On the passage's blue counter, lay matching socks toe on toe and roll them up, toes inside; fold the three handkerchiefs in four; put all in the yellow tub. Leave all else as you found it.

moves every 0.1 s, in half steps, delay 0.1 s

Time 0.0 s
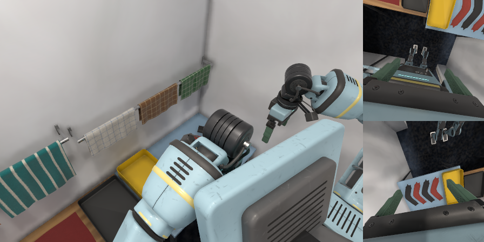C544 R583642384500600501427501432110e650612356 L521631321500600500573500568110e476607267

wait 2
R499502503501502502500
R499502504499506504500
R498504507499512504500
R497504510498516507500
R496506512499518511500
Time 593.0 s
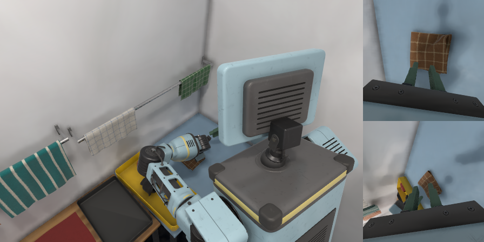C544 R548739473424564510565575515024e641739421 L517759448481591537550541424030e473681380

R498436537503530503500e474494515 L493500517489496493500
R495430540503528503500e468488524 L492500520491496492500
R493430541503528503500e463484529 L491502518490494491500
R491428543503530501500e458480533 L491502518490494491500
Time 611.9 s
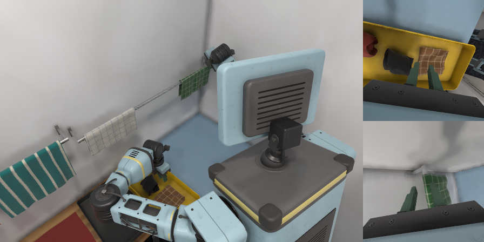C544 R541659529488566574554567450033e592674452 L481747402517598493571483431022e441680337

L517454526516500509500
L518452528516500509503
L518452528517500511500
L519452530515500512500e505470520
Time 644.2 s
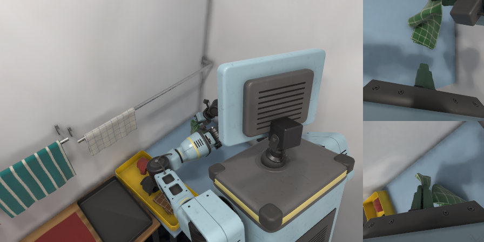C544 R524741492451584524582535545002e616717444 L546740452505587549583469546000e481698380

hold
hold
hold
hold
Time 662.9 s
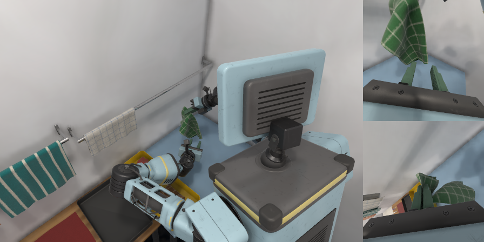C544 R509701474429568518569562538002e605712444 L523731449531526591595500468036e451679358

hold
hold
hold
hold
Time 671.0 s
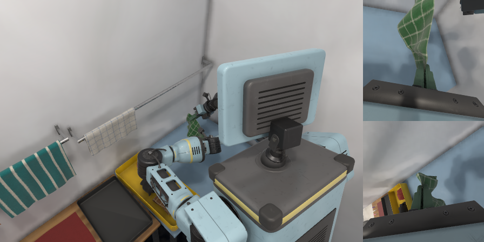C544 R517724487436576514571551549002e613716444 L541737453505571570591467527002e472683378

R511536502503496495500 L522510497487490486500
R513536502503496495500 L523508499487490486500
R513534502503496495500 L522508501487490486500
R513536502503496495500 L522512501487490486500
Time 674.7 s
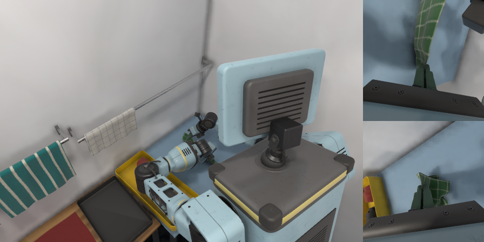C544 R513758480446583515573536558002e611724437 L542758445526585545567450554002e469697372

R477516482 L479518482497502497500
R480518484 L477518482
R480518484 L478518484
R479518482501500497500 L480518484497500499500
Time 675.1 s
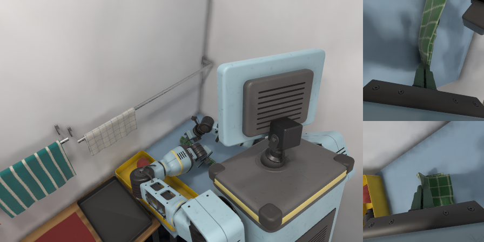C544 R508762476447583516573536559002e607726435 L537761441528585544567450555002e465699368

R480518484 L482518483497502497500
R480516486 L480518484
R483518487 L482518485499502498500
R482518485 L483518487e489500487
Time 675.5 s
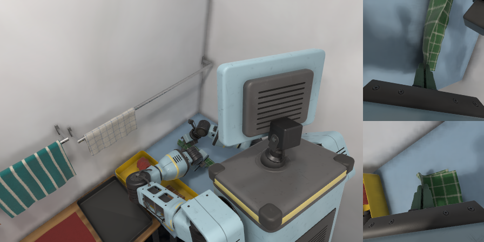C544 R504766473448584516573534559002e604726433 L532765437529586542567450555002e462700363

R485516486 L485518488
R487516487 L486516490
R488516489 L488516489
R492512494 L491510492
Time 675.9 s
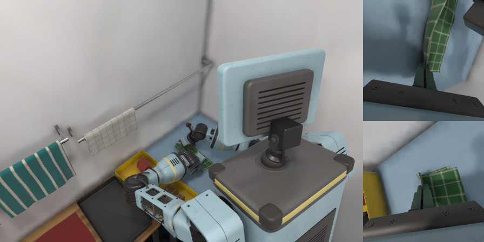C544 R501770470448584516573534559002e601727431 L529769435530586542567450554002e460701360

Re495504491
R500500500
hold
hold
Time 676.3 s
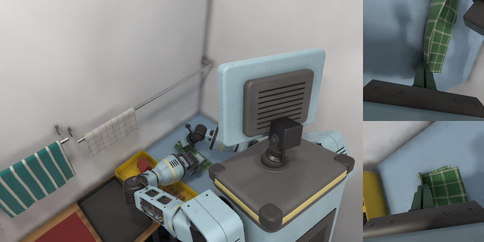C544 R500771469448584516573534559002e600727429 L529770434530586542567450554002e459701359

R500500500500500500510
R500500500500500500506
hold
hold
R498500501500500500508
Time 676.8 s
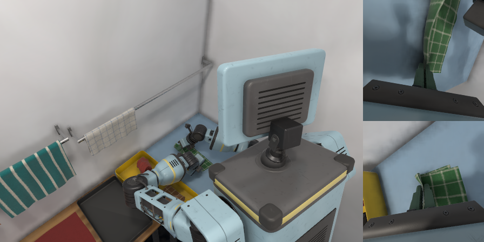C544 R500771469448584516573534559006e600727429 L529770434530586542567450554002e460701359

hold
hold
hold
R497500499
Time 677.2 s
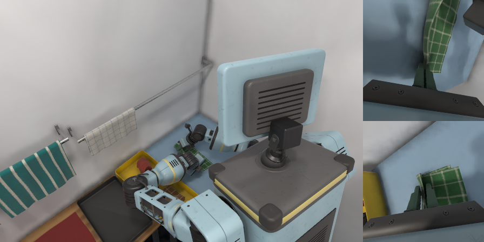C544 R500771469448584516573534559014e599727429 L529770434530586542567450554002e460701359

R493500498
R490500497
R485498494
R481498494
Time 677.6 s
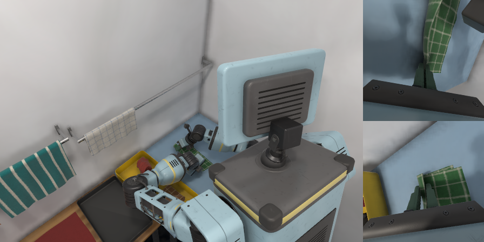C544 R498771469448584516573534559014e598727429 L529770434530586542567450554002e460701359

R482498496
R487496498500500500503
R494488500498500501500
R499480503496502501500
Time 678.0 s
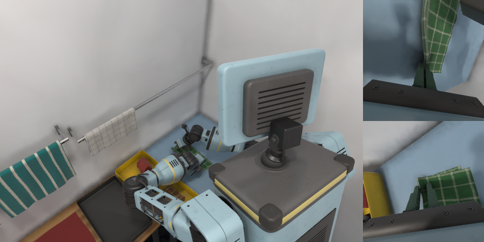C544 R495770468448584516573534559017e595726429 L529770434530586542567450554002e460701359

R501468504495504504500
R504462505493504504503
R504462507492504503500
R506466506494504502500
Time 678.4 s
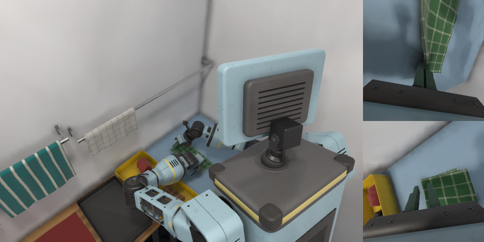C544 R496763469446583514574539555020e595724430 L529770434530586542567450554002e460701359

R511470507492510503500 L501494502
R520478510492514501504 L501490502501498497500
R532482512492516501500 L501486502503498495500
R543484515492518501500 L500488500504498494500
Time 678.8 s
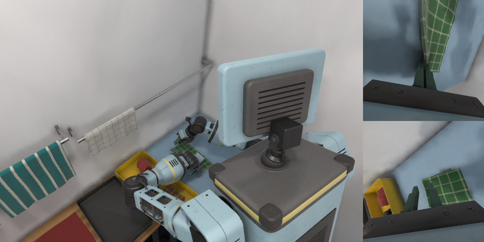C544 R499757471446583513577543547024e597724432 L529768434530585543566449555002e459701359

R552484516492518501500 L500488500
R559484518492518501504 L500488500503500497500
R565484518490516501500 L501486502504500494500
R568486515490516501500e551518500 L500486500
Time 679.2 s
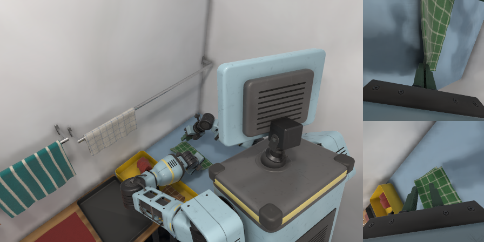C544 R510753474447583515582546534028e606726433 L529766435533583545564445553002e458701357

R568488513492518501500 L500488500503498497500
R566490509492518501504 L500486500503498497500
R563492504492518501500 L500486500504498494500
R559494499490516501500 L501488502
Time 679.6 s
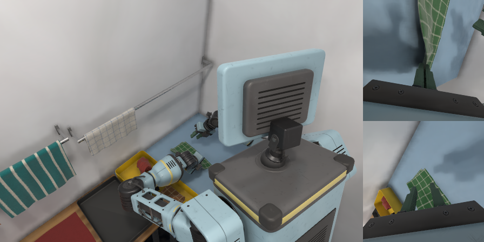C544 R525751477448584517585549520032e617730433 L529763435535581548562442553002e457701356

R548496492490516501500 L501490502503500497500
R540496487492518501503 L501486502503500497500
R531500479494516502500 L500486500504498494500
R527502474495514504500 L500486500
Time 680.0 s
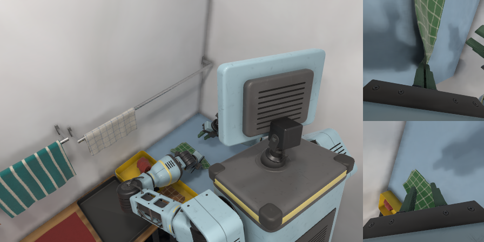C544 R535750474449584518586550506035e625732431 L529760435537578550560439551002e456701354

R526504472496514506500e526522470 L500488500503500495500
R526502472496514506503e525522468 L500488500503500497500
R526504470496512506500e528520469 L500494500
R526506470496512506500
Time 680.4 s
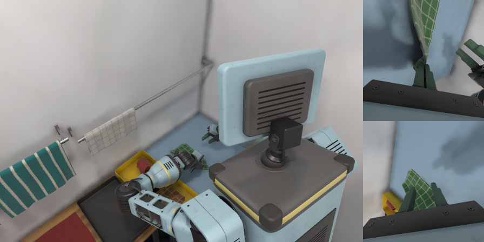C544 R540750469448583520584554497038e631737426 L529758435539576552558436550002e455700353

R528508469496514506500
R527510468496514506500
R527512468496514506500
R526512466496514508504
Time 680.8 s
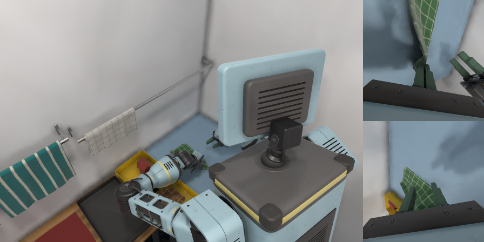C544 R547752462446581523581558485038e638741419 L529757435539576552558436550002e455700353

R526512464496512508500e531518454
R528514463496512506503e528518451
R525516462496514506500
R524518460496514506500
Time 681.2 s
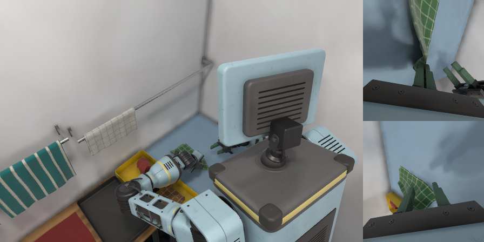C544 R552755455445579526576561477043e644744409 L529758435539576552558436550002e455700353

R526518457497514505500
R525520456497514505500
R523524454496512506500
R521522457496512506503e527504436
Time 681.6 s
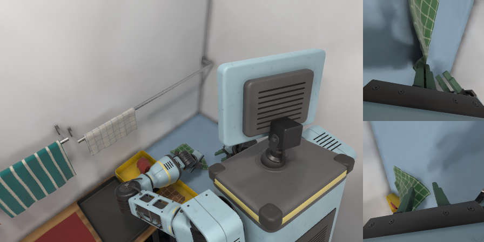C544 R558759445444577530570563467043e651747398 L529757435539576552558436550002e454700353

R514514472e516502454
Re505502484
R500502500500500500500
hold
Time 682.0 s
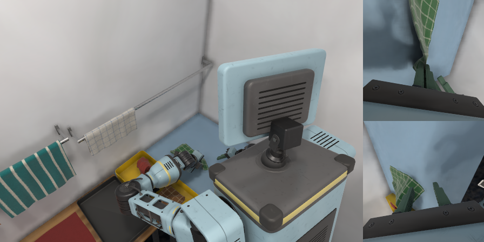C544 R560762440444577531567564463046e655747389 L529758435539576552558436550002e455700353

hold
hold
hold
L501492502499502496500
L501484502496504493500e494478506
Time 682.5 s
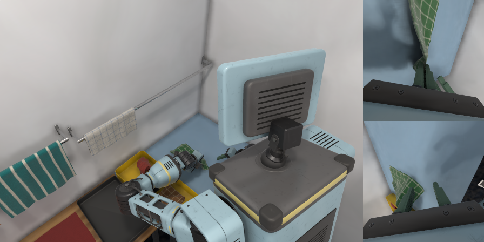C544 R560762440444577531567564463046e655747389 L529757435539576552558436550002e455700353

L501480504496506493500e494474508
L501482504496506495500e496478508
L503482503496506495500
L503482503496506493500
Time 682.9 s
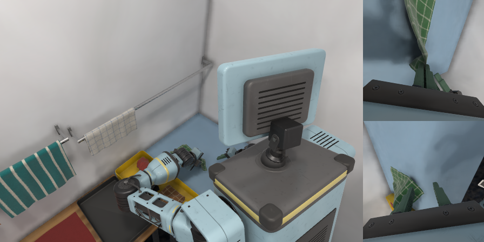C544 R560762440444577531567564463046e655747389 L529754436544576548557435550002e454696354

L503482503496506493500
L501480504496506493500
L501480504496506495500
L501482502496506495500
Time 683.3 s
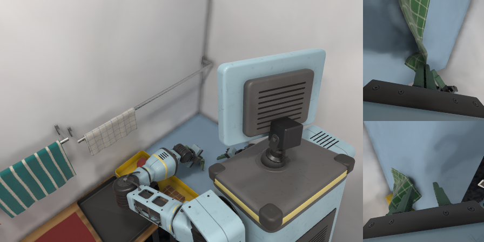C544 R560762440444577531567564463046e655747389 L530750436550575544556434550002e453693355

L503490501499504496500
hold
L500500500
hold
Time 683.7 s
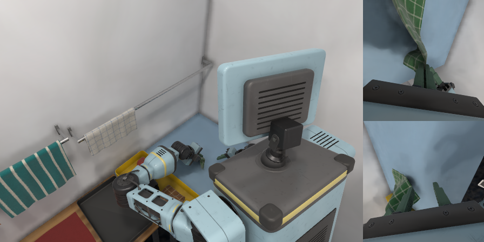C544 R560762440444577531567564463046e655747389 L530748437553574541556433549002e453692356

hold
hold
hold
L497496503497502497500
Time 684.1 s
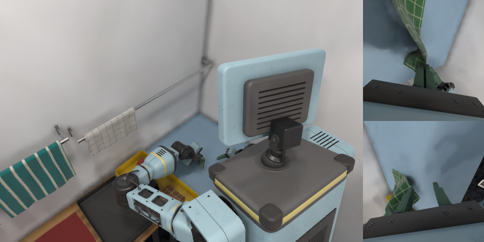C544 R560762440444577531567564463046e655747389 L530747437553574542556433549002e453692355

L496490506494506496500e501488508
L494488506492506494500
L493488504492506494500
L493488504492506494500
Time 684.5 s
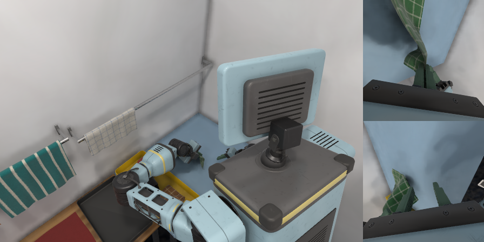C544 R560762440444577531567564463046e655747389 L529746438556574536555434550002e453691357

L494488506492506496500
L494488506492506496500
L494488506492506494500
L494488506492506494500
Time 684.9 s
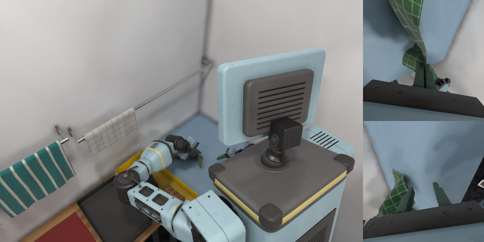C544 R560762440444577531567564463046e655747389 L527743439560574529556435551002e454690358

L494488506494506494500
L494488506494506494500
L496490506492506494500
L496488506492506496500
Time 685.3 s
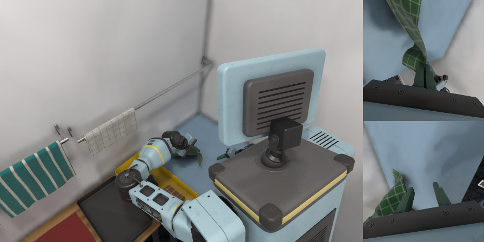C544 R560762440444577531567564463046e655747389 L526740440565573523555435552002e455691360

L493488504492506496500
hold
hold
hold
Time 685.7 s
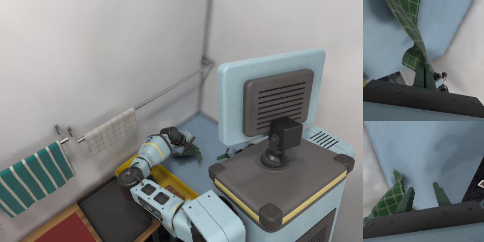C544 R560762440444577531567564463046e655747389 L525739441567572517555436553002e457691362

hold
hold
hold
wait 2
R496488506494508506500 L499492511500496500500
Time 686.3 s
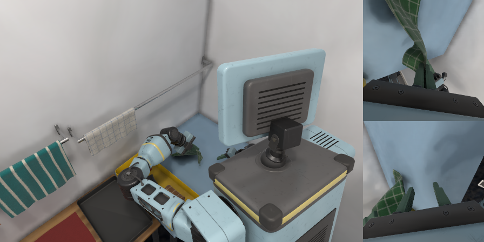C544 R560762440444577531567564463046e655747389 L525739441567572517555436553002e457691362

R491478511487514513500 L501484521500492500500
R487472513486516515500 L501480527500490500500
R489472512486516515500 L501480527500488500500
R489470512486516515500 L500480525500488500500e504482511
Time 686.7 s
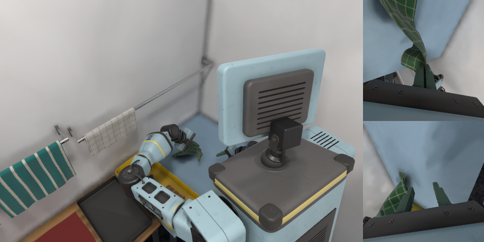C544 R559757442440574530557566452046e652748388 L525736445566572521552436557002e458689363

R489470512486516515500 L501482523500490500500e504482511
R487472513486516515500 L500482525502490499500
R487474513486516515500 L500482525500490500500
R487472513486516515500 L500480525500490500500
